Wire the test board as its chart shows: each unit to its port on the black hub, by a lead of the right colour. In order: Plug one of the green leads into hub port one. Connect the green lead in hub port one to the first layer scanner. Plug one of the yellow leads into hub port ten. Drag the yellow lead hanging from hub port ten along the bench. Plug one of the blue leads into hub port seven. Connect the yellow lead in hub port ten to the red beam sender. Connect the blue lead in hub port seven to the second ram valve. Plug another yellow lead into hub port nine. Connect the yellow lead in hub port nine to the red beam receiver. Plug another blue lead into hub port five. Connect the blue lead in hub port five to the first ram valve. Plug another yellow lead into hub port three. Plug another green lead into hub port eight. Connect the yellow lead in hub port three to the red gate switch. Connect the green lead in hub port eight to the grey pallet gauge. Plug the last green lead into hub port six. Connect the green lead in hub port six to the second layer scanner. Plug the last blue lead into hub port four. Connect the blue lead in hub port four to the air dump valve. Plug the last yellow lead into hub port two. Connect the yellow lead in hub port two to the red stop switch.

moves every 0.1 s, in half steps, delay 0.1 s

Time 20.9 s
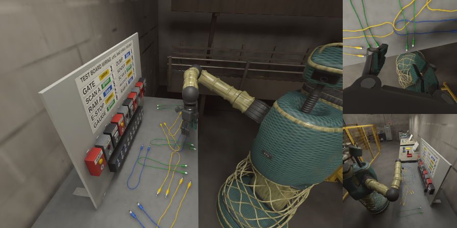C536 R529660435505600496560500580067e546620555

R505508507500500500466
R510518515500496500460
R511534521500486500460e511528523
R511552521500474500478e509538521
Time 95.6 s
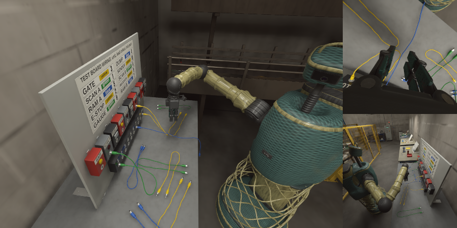C536 R510667468500600501517501402033e564630575

R595574485500486500500
R593572485500488498500
R585566488
R571560489498498498500
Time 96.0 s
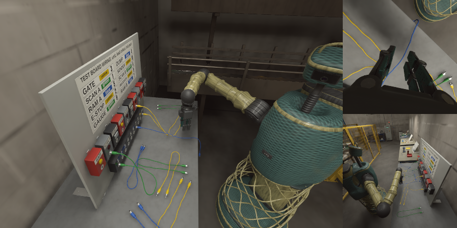C536 R531683465499600501527501404033e568638579

R547548492
R524534495
R512520499
R504506500500500500500
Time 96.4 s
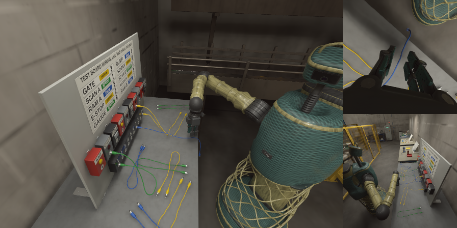C536 R539693464500600500528500404033e570642580

hold
hold
R499518492500500500487
R500536486
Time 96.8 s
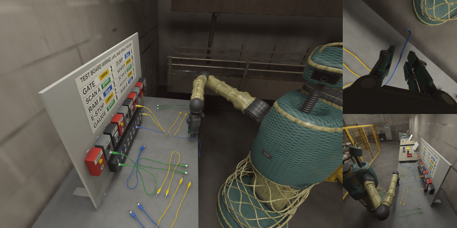C536 R540693464500600500528500404033e569641580

R501540488
R502534496
R500526500
R500518500
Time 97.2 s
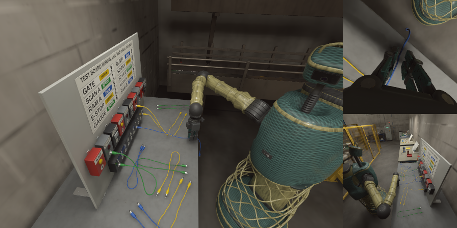C536 R539702462500600500528500404020e567641579

R502510498
hold
hold
R502502500500500500490
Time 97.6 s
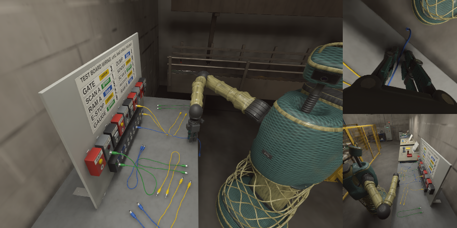C536 R539703462500600500528500404020e567641579

R502502500500500500490
R500502500500500500491
R500502500500500500490
hold
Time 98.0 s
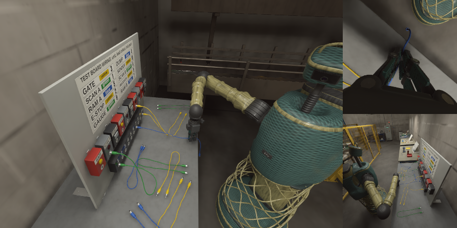C536 R540704462500600500528500404005e568641579

hold
hold
hold
hold
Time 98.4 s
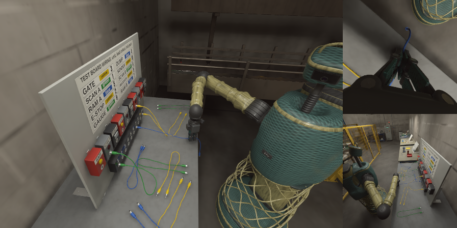C536 R540704462500600500528500404003e568641579

R492488497
R481476492
R466466484
R455464479e471468473
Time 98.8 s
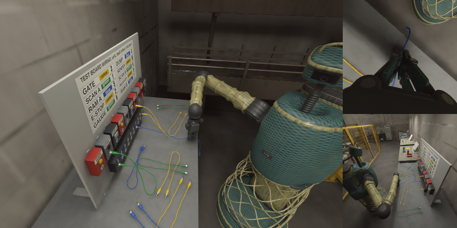C536 R537700461500600500528500404003e565637577

R450470474e466460466
R448478470e466456466
R448482466500498500500e463456462
R447486464500496500500
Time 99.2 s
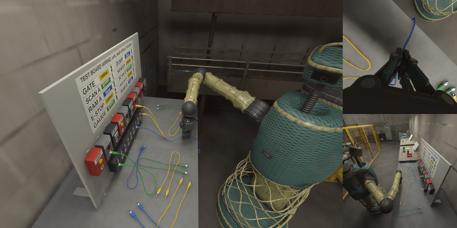C536 R525694455500600500528500404003e557628569

R445490462500490502500
R447494462498484502500
R447498462498478500500
R447502462498476500500
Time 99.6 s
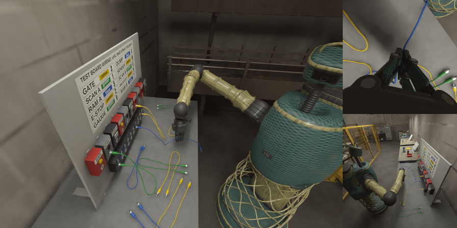C536 R513692446500600500537500407003e549619558

R449506462500474502500e466482456
R451508462500474502500e466488456
R451510462500474500500
R451512462498474500500
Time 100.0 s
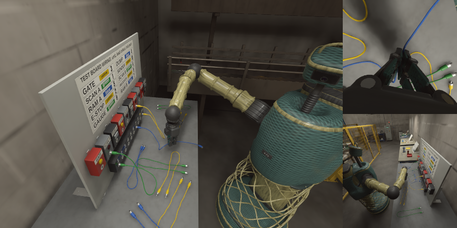C536 R502694438501600500555500416003e541615547

R451516462498474502500
R453518463500476502500
R453522461500482502500e468502451
R455526463500488502500
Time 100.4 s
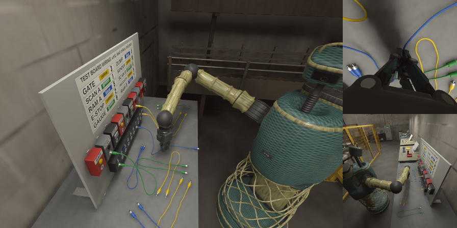C536 R491698429501600501569500428003e534614536

R464524472
R475518479
R489508489
hold
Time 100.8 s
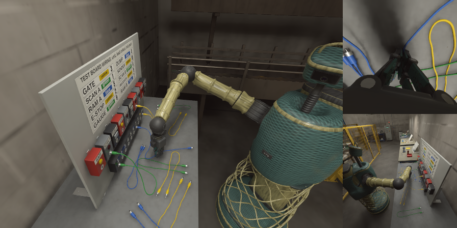C536 R483703424500600501572500431003e530614529

R500498500498500500500
hold
hold
R502500500
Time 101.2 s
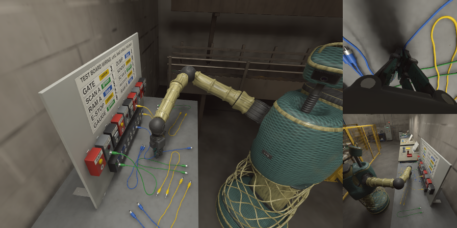C536 R483703423500600500572500431003e530614529

R502500500500500500531
hold
hold
hold
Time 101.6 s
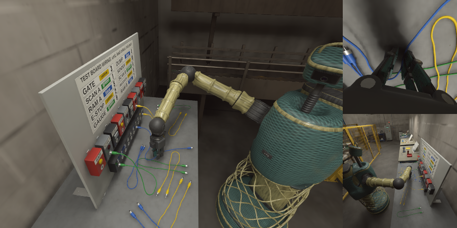C536 R483703423500600500572500431034e530614529

R500494500
R500478500
R502462500
R502450498e507488505
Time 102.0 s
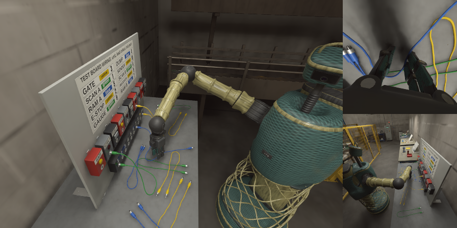C536 R483698424500600500572500431034e531612530

R502448498e506488503
R500468500e504490502
R500490500e500500500
Re500500498
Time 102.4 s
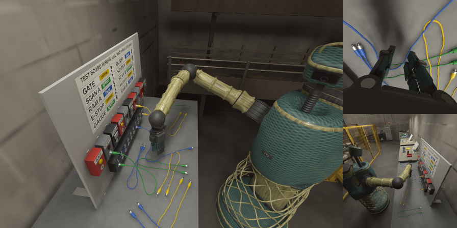C536 R483691424500600500572500431034e532611531

hold
hold
hold
R514490502
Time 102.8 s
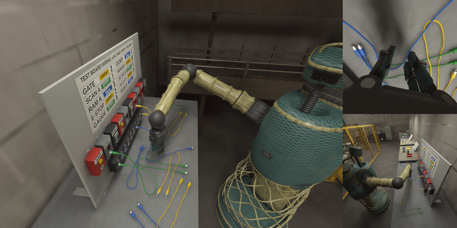C536 R483691424500600500572500431034e532610531

R529482509500496500500
R546474515500480500500
R554472516502462500500e518504532
R550478514502444500500e513510527
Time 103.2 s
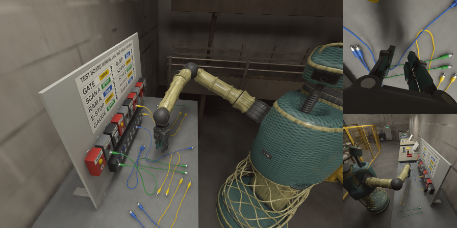C536 R492686426500600500582500442034e536610537

R540484511502430498500e511508523
R535486510502426498500e508508517
R533488510502426498500e508508517
R533490510502426500500e510506519
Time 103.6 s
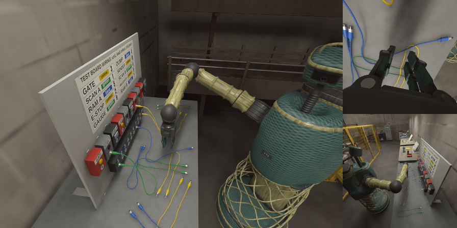C536 R501683429500600501600500494034e538612541

R533492510502426500500e510506519
R535492510502426500500e508512517
R535492510502428500500
R535494510502426500500
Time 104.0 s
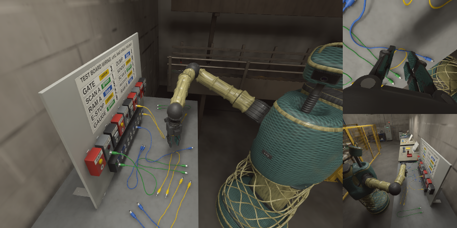C536 R508682432498600502587500549034e540614546

R533496510502426500500
R535498510500426500500e510518519
R535498510500426500500
R534500512500426500500
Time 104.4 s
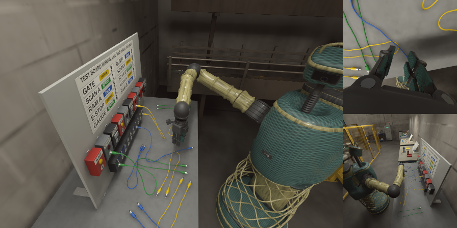C536 R516681434496600502546500589034e543617550

R535502510500428500500
R537508510500428500500e513518521
R538514512500430500500e510526519
R542528513500442500500
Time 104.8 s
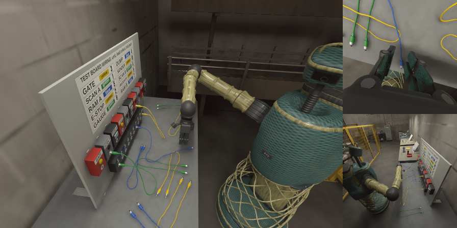C536 R524683437495600499493500600034e546621555

R544540513500460500500
R531542508500480500500
R517536504
R506520501
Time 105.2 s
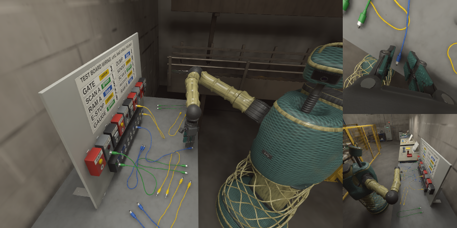C536 R530692439495600499474500596034e547625558

R502506500
hold
hold
R498518502500500500490
R497536504500498500500
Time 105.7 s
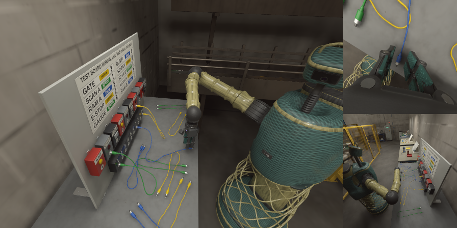C536 R531693439495600498474500597034e547626559

R498540504
R500534502
R502526498
R502518498
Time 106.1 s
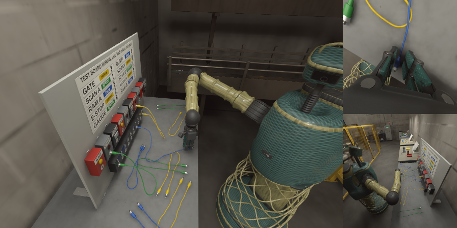C536 R530701440495600499473500596024e547628558

R500510500
hold
R500504500500500500490
R500504500500500500490
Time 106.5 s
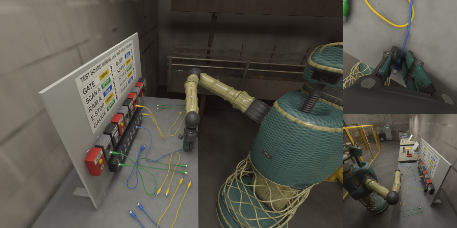C536 R530703439496600499473500596023e547628558

R502502500500500500481
hold
hold
R500502500
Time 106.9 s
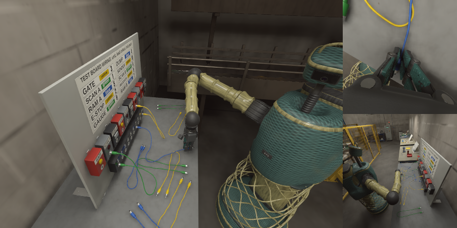C536 R530703440496600499473500596012e547628558

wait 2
R498486502
R493468511e512504513
R484448530500502502500e528510531
R472436550500508500500e542514545
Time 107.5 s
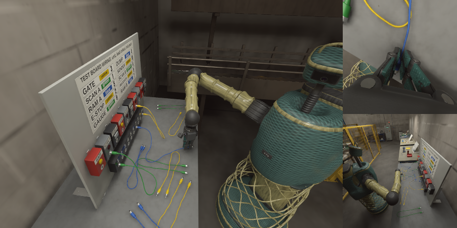C536 R529698442496600499473500596012e550629562

R464436565500526500500e546522545
R460442573502546500500
R464450569502562500500
R469460558504570500500
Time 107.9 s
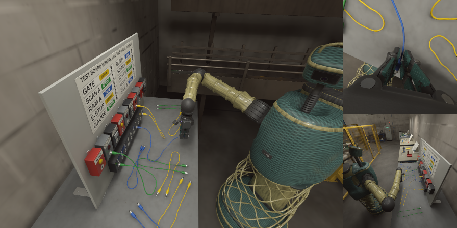C536 R521685456495600499498501600012e560634572

R472468552504574500500
R475470547502574500500
R476470549502574502500
R476472549502574502500
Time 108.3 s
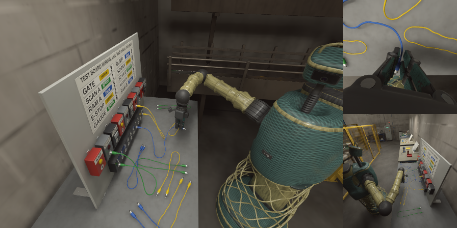C536 R515678468496600502552500586012e565637576

R474472548502574500500
R474472548502574500500
R474474548502574500500
R475474547502572500500
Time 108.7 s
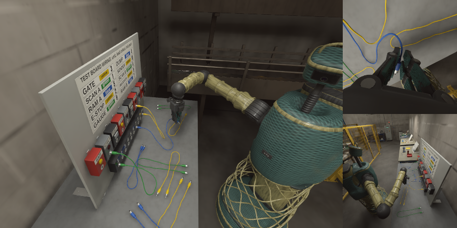C536 R509672479498600504590500544012e569640579

R476474549502572500500
R474474550502574502500
R474474548502574502500
R473476546502572502500
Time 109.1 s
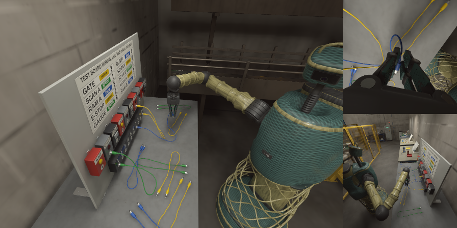C536 R503666490501600504599500488012e571642581

R474476548500572500500
R474476550500574500500
R472476548502574502500
R471476546502572502500
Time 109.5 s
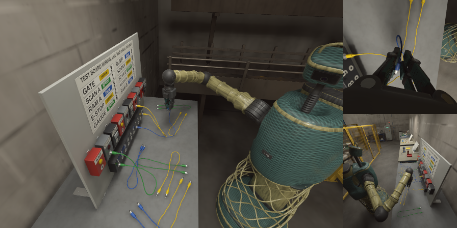C536 R497661501503600503577499437012e573644582

R471476546502572500500
R473476546502570500500
R473478544502562502500
R473480542502554502500
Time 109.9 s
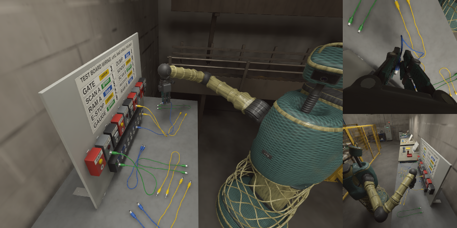C536 R490656512505600501533499406012e573644583

R474480537500544502500
R481484526500530502500
R486490518502516500500
R490490513502510500500
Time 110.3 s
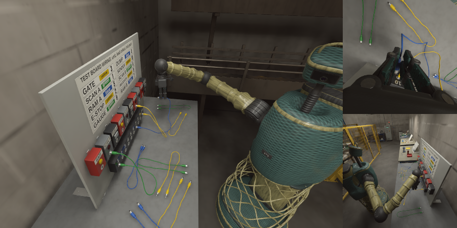C536 R485653520504600500505499400012e573643582

R490490513500508500500
R490488513500508502500
R489488511502508502500
R489490511502508500500
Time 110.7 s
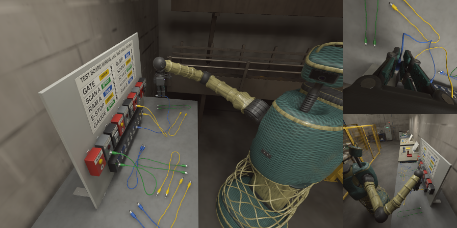C536 R482651524504600499498499400012e572642582

R489490511502510500500e504492500
R491490511500510502500e506490501
R480486521500508502500
R456484540
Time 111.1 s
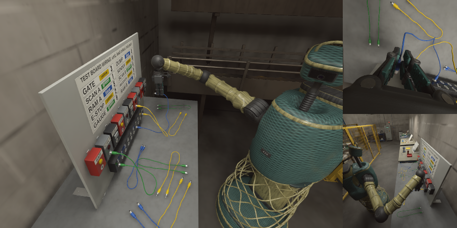C536 R479649528504600499491500400012e572638581

R443482543
R451488530
R467494514
R486500504
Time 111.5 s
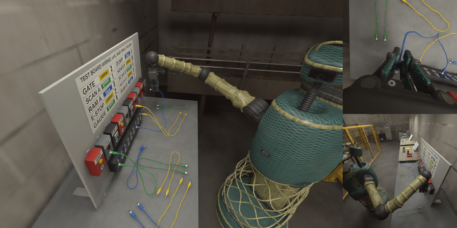C536 R468646536505600499490500401012e569631578

hold
hold
hold
hold
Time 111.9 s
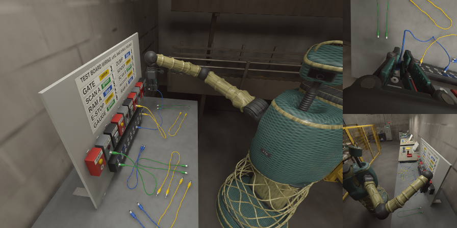C536 R467646536504600500490500401012e569631578

hold
R503498494
R503500492
hold
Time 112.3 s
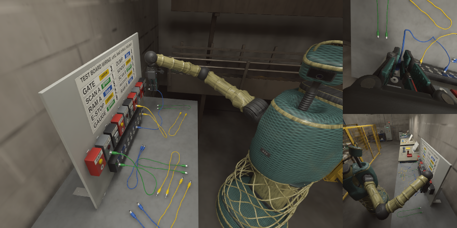C536 R467646536504600500490500401012e569630578

hold
hold
hold
hold
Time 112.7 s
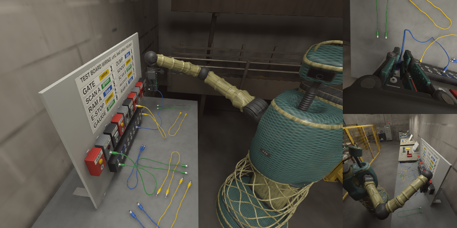C536 R467646535504600500490500401012e569630578

hold
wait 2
R490500499
R480500498
R478500499
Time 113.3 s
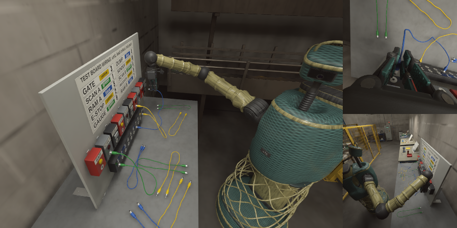C536 R466646535504600500490500401012e567628577

R482500498
R484500500
R484500500
R482500498
